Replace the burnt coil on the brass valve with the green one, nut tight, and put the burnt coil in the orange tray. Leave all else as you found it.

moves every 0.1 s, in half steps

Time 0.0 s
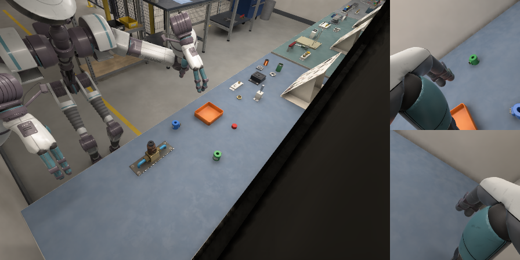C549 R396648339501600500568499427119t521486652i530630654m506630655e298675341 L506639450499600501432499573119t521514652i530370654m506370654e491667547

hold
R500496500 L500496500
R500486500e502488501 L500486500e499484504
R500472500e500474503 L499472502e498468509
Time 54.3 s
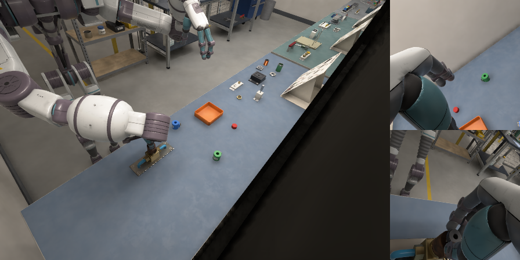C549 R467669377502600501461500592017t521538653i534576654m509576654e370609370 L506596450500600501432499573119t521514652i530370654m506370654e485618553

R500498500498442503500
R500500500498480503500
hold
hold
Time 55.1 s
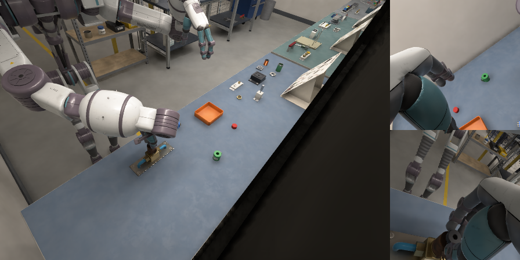C549 R467669377500600500450500587020t521537653i534577655m509577654e378607376 L506596450500600501432499573119t521514652i530370654m506370654e485618553

R498500499500546500500i500501500m500501500e458510466
R498500499500576500500t500499500i500501500m500501500
R497500498498600499500t500496500i499504500m500504500
R497502498501612498500t500495500i499508500m500507500e374534421
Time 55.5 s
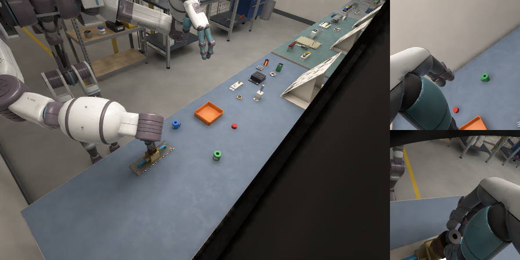C549 R467669377499600498504502600025t521534653i533580655m509580654e365611366 L506597450499600500432499573119t521514652i530370654m506370654e485618554

R497498498502612497500t501495500
R498496499502606497500t501498501i500503500e381512439
R500498503501596496500e396490448
R500500503501586496500
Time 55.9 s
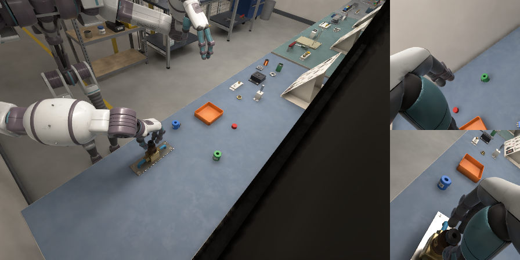C549 R467669377498600499569502572034t522531653i533585655m509585654e343612353 L506596450500600500432499573119t521514652i530370654m506370654e485618554

R499498502501578496500
R499500502501574496500e445476476
R499500502500572497500e459490484
R500500503500570497500e470528497
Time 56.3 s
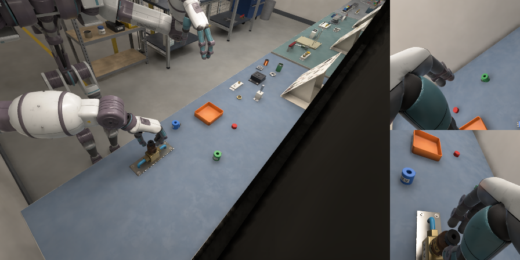C549 R466669377499600500596501527033t522531654i533585655m509585654e332607348 L506596450500600501432499573119t521514652i530370654m506370654e485618554

R499502504500570497500e477570510
R500502503498576499500e492600527
R502502501497588500500e512626547
R502502501497598500500e534612554
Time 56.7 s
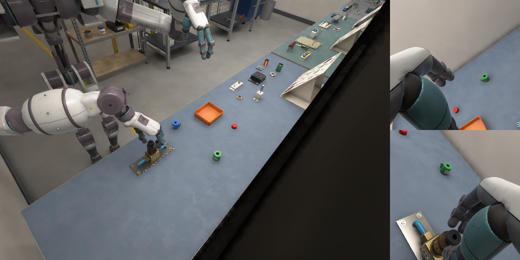C549 R466669378499600502596501471033t522531654i533585655m509585654e330626353 L506596450500600501432499573119t521514652i530370654m506370654e485618554

R500500503497608500500
R502496501494610501500
R502500504494578501500
hold
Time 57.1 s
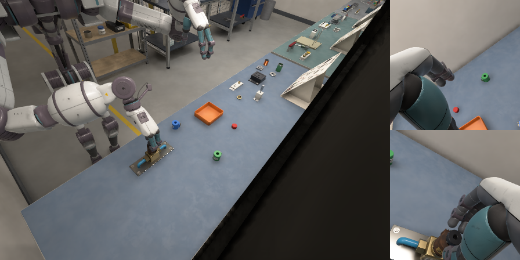C549 R467669378501600501560501420033t522531654i533585655m509585654e341637363 L506596450500600501432499573119t521514652i530370654m506370654e485618553

R498500499496508502500
hold
hold
R502500501499498502500t500503500i500499500
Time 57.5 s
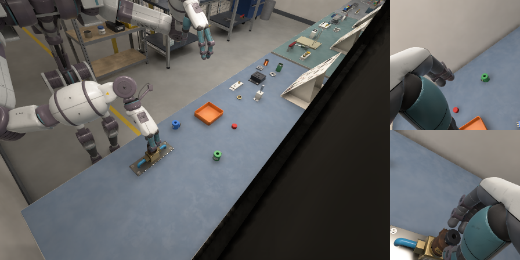C549 R466669378500600500559500420033t522531654i533585655m509585654e342637363 L506596450500600501432499573119t521514652i530370654m506370654e485618553

Rt500506500i500495500m500496501
Rt500507500
R500500500500498500500t500506500i500495500m500495500
R500500500500496500500t500505500i500495500m500494500
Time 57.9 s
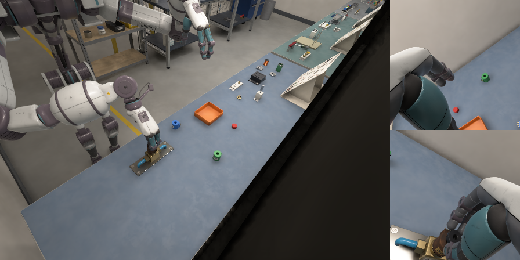C549 R467669378500600500561500421022t522537654i533579655m509580655e342637363 L506596450500600501432499573119t521514652i530370654m506370654e485618553

R500500497500494500500t500500499i500495500m500494500
R500500497500492500500i500494500m500499500
R500500500500482500500t500507498i500498499m500499498
R500502500500454500500t500512497i500498498m500498498e464486478
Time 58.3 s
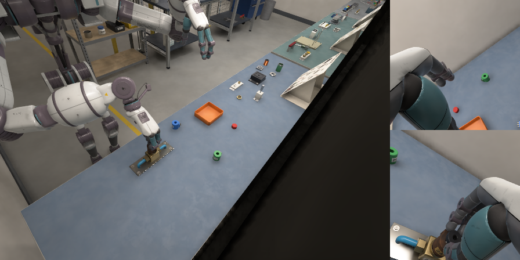C549 R467669378499600500569500427019t522537653i534576655m509578654e341637362 L506597450499600501432499573119t521514652i530370654m506370654e485618553

R498500499501426498500t500516497i499496498m500495498
R498500496503408500500t501514497
R498500496503402500500t500513497e450442457
R501500496504406498500m500494498e466400449
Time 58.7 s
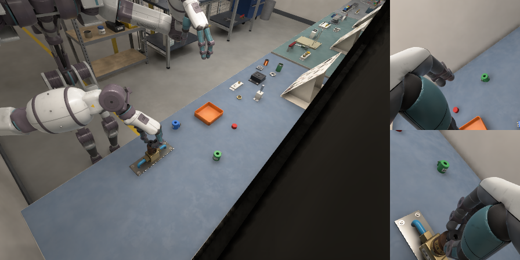C549 R466669378499600498599501484018t523539653i534577654m509578655e332630355 L506596450500600501432499573119t521514652i530370654m506370654e485618554

R501500496504416498500e484386455
R501500496504424498500e501412473
R502500494504428498500e514452491
R504500495504428498500
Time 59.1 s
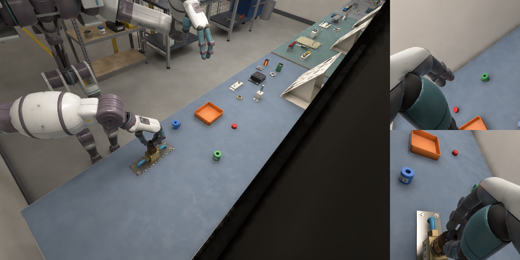C549 R466669378500600499593501537018t523539653i534577655m509578655e331612349 L506596450500600501432499573119t521514652i530370654m506370654e485618554

R502500497504426501500
R502500497504426501500
R504500498502420501500e567508528
R504502498502412501500
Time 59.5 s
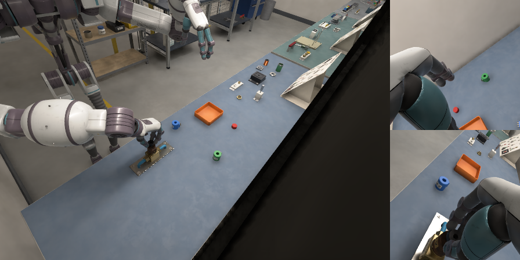C549 R466669377500600499560500580018t523539653i534577655m509578655e340614353 L506596450500600501432499573119t521514652i530370654m506370654e485618553

R504500498502404501500
R503500500502394501500e619478558
R504498501499386502500
R503496502499382502500
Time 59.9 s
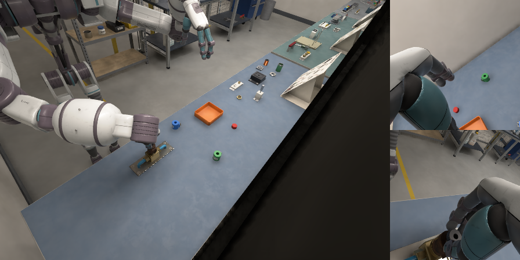C549 R467669377502600500488500599018t523540653i534577655m509579655e362611364 L506596450500600501432499573119t521514652i530370654m506370654e485618553

R502496504498386503500e623458586
R502496504499424504500
R502494501496468505500
R499500502498492503500
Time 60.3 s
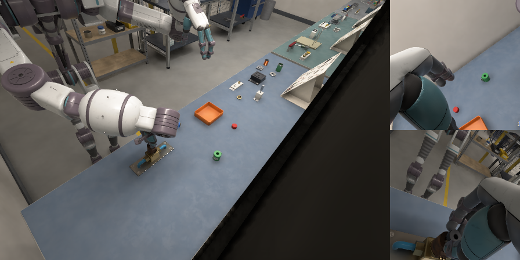C549 R467668377500600500446500584018t522540653i534577655m509579655e378606376 L506597450499600501432499573119t521514652i530370654m506370654e485618553

hold
Rt498508498i499496499m499495498
L500502500t500499500i500501500m500501500
R502496501 L496508492t500496501i500504501m500505500e502492507
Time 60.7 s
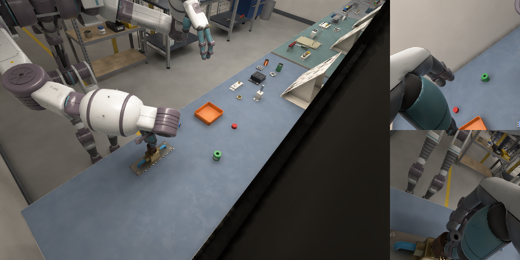C549 R467668377500600500446500584018t521539653i533577655m509579655e378606377 L506597450500600501432499573119t521513652i530372654m506370654e485618553

R500490500t500508498 L489520479t500492501i500507501m500508500e503484512
R500480500t500510498m500494498 L478534463t500490501i500509501m500510500e501496498
R498472499t500508498m500495498 L471548450500502500500t500489500i500510500m500511500
R490466493e489474484 L463564434t500490500i500510500m500511500
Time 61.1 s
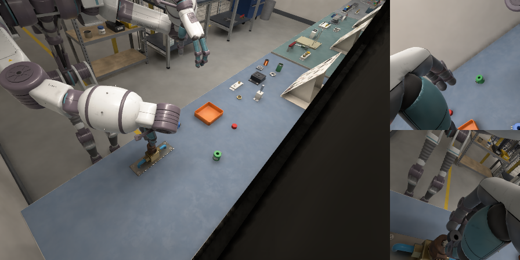C549 R467664377500600500446500584018t521539654i533576655m509579655e378604376 L501604442500600501432499573096t522500653i530384655m506383654e486618552

R481462483e478464473 L457576422t500490500i500510500m500511500
R464466462t501509498m500494498e462468461 L452580415t500490500i500510500m500511500
R446478449t501510497e446474451 L450582414498502499500t500489500i500511500m500511500
R427492434e431476442 L450584414t500489500i500510500m500511500
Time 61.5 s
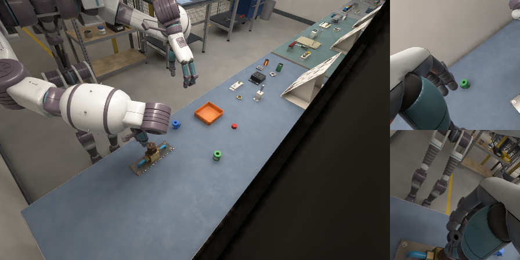C549 R458658369500600500446500584018t521539653i533576655m509579655e371598368 L492621424499600501433499574070t522487653i530397655m506397654e484627541

R419492425t501511497i499496499e424478442 L450582414t500491500i500504500m500505500
R420496426t501512497i499495498m500493497e426490451 L450580414500502500500t500498500i500504500m500505500
R429496435e436496461 L452582415t500498500i500504500
R448498453e452486474 L453582416498502499500i500503500m500501500
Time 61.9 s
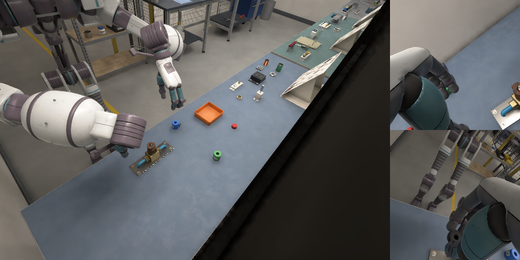C549 R443657355500600500446500584018t521539653i533576654m509578655e356595357 L482638407499600501433499575058t522482653i530403655m506404654e480637527

R464498468e469476481 L453582416t501486499i500509499m500505499
R482498484e486480492 L452582418498502499500t500499500i500501500m500501500
R493498492 L454580419t500501500i500499500
L459572426498502499500t499505500
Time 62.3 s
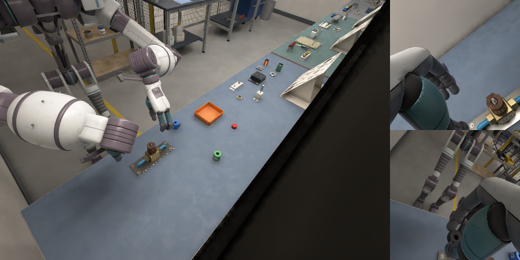C549 R439657352500600500446500584018t521539653i533576654m509578655e352591355 L473654389500600501434499575053t522478653i530405655m506405654e474645514

L465562438m500499500
L475544453
L482530468
L491516483
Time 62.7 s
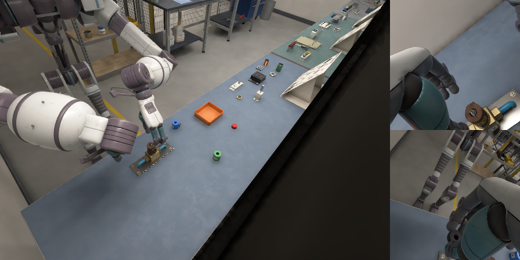C549 R439657351500600500446500584018t521539653i533576654m509578655e352591355 L468663380500600501435499576055t521479653i530404655m506404654e469650506

hold
hold
hold
L492512497
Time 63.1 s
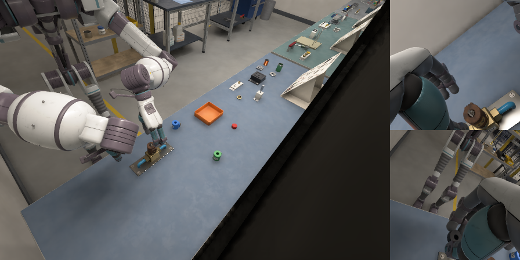C549 R439657352500600500446500584018t521539653i533576654m509578655e352591355 L468663380500600500435500576055t521479653i530404655m506404654e469651506

L486528492
L484544491
R500500500 L490550493e490516507
L495546496
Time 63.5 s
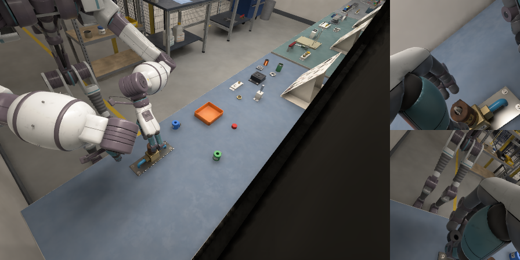C549 R439657351500600500446500584018t521539653i533576654m509578655e352591355 L465672378500600501435500576055t521479653i530404655m506404654e467654506

L498536499
L500526500
L500522500
Rt502512497 L500514500
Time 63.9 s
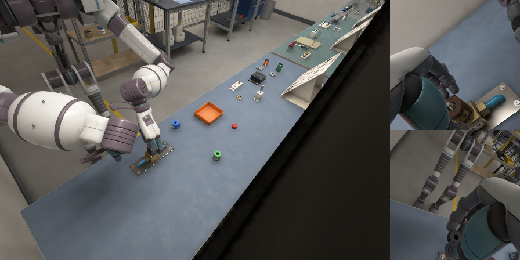C549 R439657352500600500446500584018t521539653i533576654m509578655e352591355 L465678378500600500435500576055t521479653i530404655m506404654e465656507

hold
hold
Rt501509498i500497500m500495498
Lt500498500i500502500m500502500
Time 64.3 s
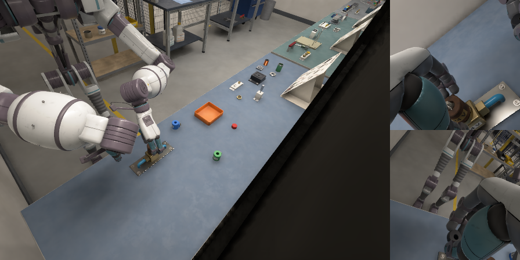C549 R439657352500600500446500584018t522539654i534577655m509578654e352591355 L465678378500600500435500576055t521479653i530404655m506404654e465656508

Lt500495500i500505500m500505500
Li500505500
Lt500496500i500506500m500505500
Lt500496500i500499500m500505500
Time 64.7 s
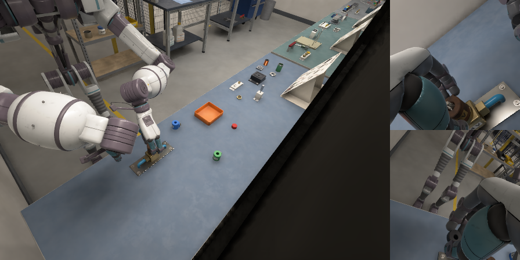C549 R439657352500600500446500584018t522539654i534577655m509578654e352591355 L465678378500600500435500576045t522475653i530409655m506410655e465656508

Li500499500m499500500
Lt500497500m500499500
Lt500497500
Lt500496500
hold
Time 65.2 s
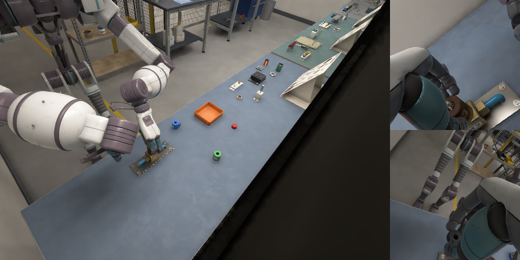C549 R439657352500600500446500584018t522539654i534577655m509578654e352591355 L465678378500600500435500576042t522470653i530407655m506409655e465656508

Lt500497500
Lt500499500i500503500m500501500
Lt500494499i500507499m500503499
Lt501489497i500510498m500505498
L500498500t501488497i500510498
L500484500t501487497m500505499
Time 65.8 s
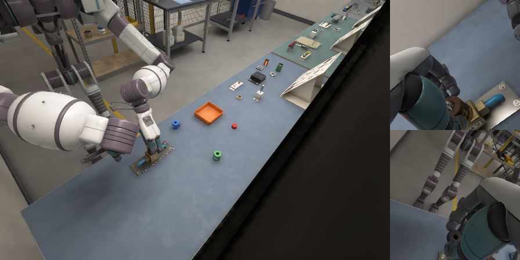C549 R439657352500600500446500584018t522539654i534577655m509578654e352591355 L465678378500600500435500576037t522468653i530410655m506410654e465656508

L500466500
L500452500
L502448501t499488497m501506498
L500446500m501508498
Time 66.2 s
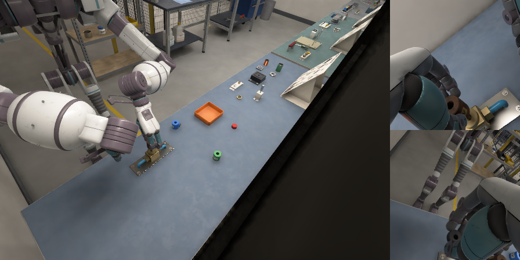C549 R439657352500600500446500584018t522539654i534577655m509578654e352591355 L465668378500600500435500576033t523465652i530415654m505410654e466654506

L503442502500502500500e517472488
L511440511500506500500
L527442528500510500500
L546466555502516501500
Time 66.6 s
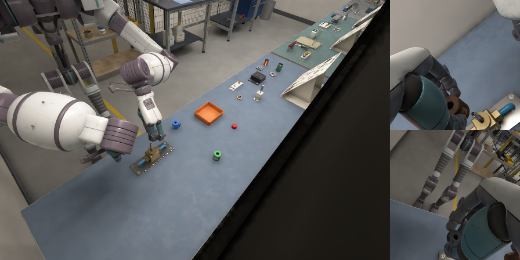C549 R439657351500600500446500584018t522539654i534577655m509578654e352591355 L468657382500600500439500579033t523465652i530415654m506410654e470648506

L567494577502522501500
L582514593500526500500
L587518600499528502500e526478633
L589518601499528502500e522470633
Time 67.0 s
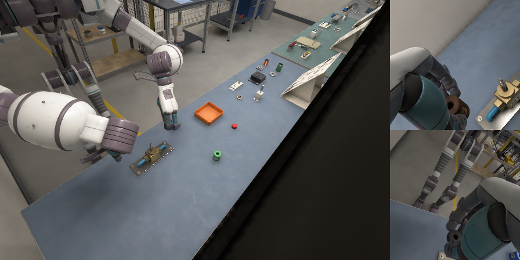C549 R440657352500600500446500584018t522539654i534577655m509578654e352591355 L484659401500600500455500589033t523465652i530415654m506410654e476645528

L589518601500528500500
L589522601500528500500
Ri499496498 L589520601500528500500
L590520599500528503500
